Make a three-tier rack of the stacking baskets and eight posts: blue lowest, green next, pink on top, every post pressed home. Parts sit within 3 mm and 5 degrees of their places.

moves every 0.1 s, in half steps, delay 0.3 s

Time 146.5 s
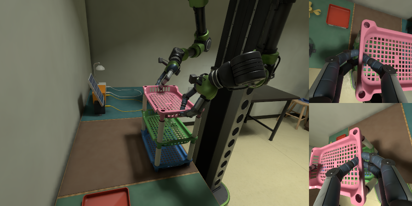C526 R510564435452571449474543586001t500490645i512510646m488506646e586516545 L529565371448586501472483594000t500510644i512489645m488497645e618534420

R502506501
R502502501 L502502501
R502500501 L500500500
hold
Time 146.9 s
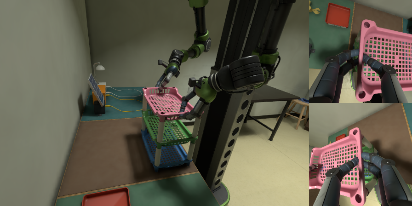C526 R510567435452571449474544586001t500490645i512510646m488506646e586517544 L529568371448585500472483594000t500510644i512489645m488497644e618534420

hold
hold
Rt500513494i500490496m500491496 Lt500489495i500511495m500507497
Rt500501500i500499500m500499500 Lt500499500i500501500m500501500
Rt500499500i500501500m500501500 Lt500502500i500499500m500499500
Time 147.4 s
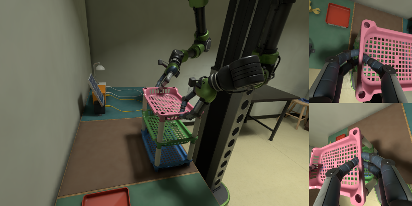C526 R510567435452571449474544586001t500490645i512510646m488506646e586517544 L529567371448585500472483594001t500510644i512489645m488497645e618534420

Rt500498500i500503500m500503500 Lt500502500i500497500m500497500
Rt500497500i500504500m500504500 Lt500503500i500496500m500496500
Rt500492500i500509500m500511500 Lt500508500i500492500m500487500
Rt500482499i500516500m500519500 Lt500518500i500483500m500478501
R500498500t500478500i500522500m500523500 Lt500522501i500480501m500476502
Ri500516500m500519500 Lt500516501i500485501m500480502
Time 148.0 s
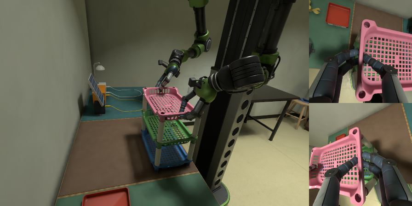C526 R511567435452571449474544586007t500487645i512513646m488509646e586517544 L529568371448586501472483594007t500513644i512486646m488494645e618534420

Lm500488501
Rt500497500 Lm500494500
hold
Li500499500
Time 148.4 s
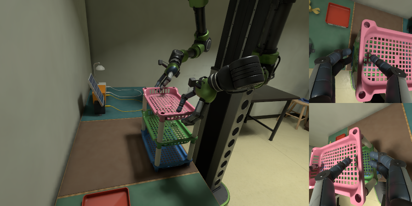C526 R511567435452571449474544586048t500466645i512532646m488530647e586517544 L529568371448586501472483594048t500534645i512468647m488471647e618534420

hold
L502498501
hold
hold
R500498500
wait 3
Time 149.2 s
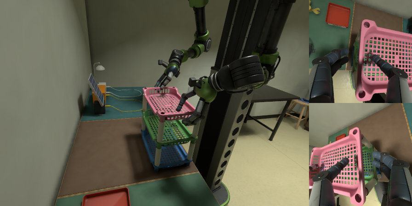C526 R510566435452571449474544586055t500464645i512535646m488535646e586517544 L530567371448586501472483594054t500536646i512465647m488465647e618534420

hold
R500492500 L501490498
R497478501 L500478494
R492466506 L497464484
R481458512 L495458471
R466460520 L490460450
R448468528 L486468425
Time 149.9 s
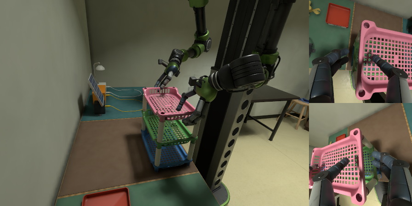C526 R510565435452571449473544586055t500464645i512535646m488535646e587517544 L530566371448586501472483594054t500536646i512465647m488465647e617534420

R434478536 L483480405
R428488541 L481488396
R437494535 L483494409
R460498524
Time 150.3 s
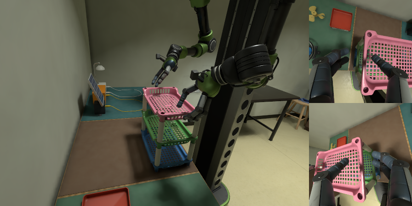C526 R506559438452571449474544586055t500464645i512535646m488535646e594517536 L528560365448585501472483595054t500536646i512465647m488465647e612536414

L495498473
R495500509
hold
hold
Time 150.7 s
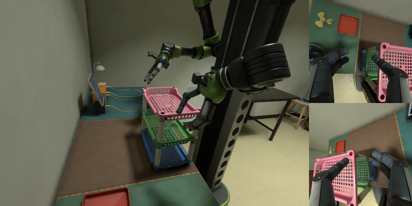C526 R496558443452571449473544586055t500464645i512535646m488535646e598521518 L526559350448585501472482594054t500536646i512465647m488465647e604537403

hold
hold
hold
hold
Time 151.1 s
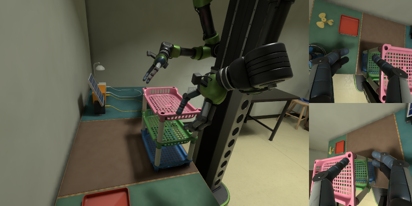C526 R495558444452571449473544586055t500464645i512535646m488535646e598521517 L526559349448586501472483594054t500536646i512465647m488465647e603537402

hold
hold
hold
hold
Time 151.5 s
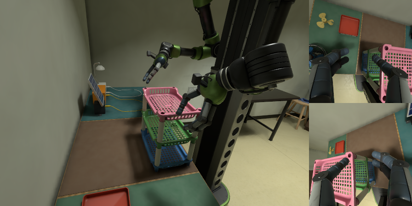C526 R495558444452571449474544586055t500464645i512535646m488535646e598521517 L525559349448586501472483594054t500536646i512465647m488465647e603537402

hold
hold
hold
hold
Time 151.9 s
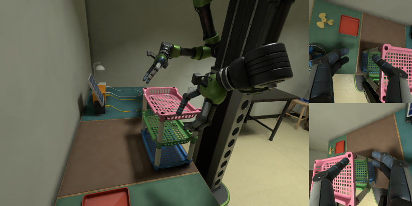C526 R495558444452571449473544586055t500464645i512535646m488535646e598521517 L526559349448586501472483594054t500536646i512465647m488465647e603537402

hold
hold
hold
hold
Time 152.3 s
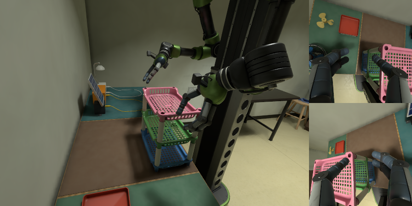C526 R495558444452571449474544586055t500464645i512535646m488535646e598521517 L526559349448586501472483594054t500536646i512465647m488465647e603537402

done
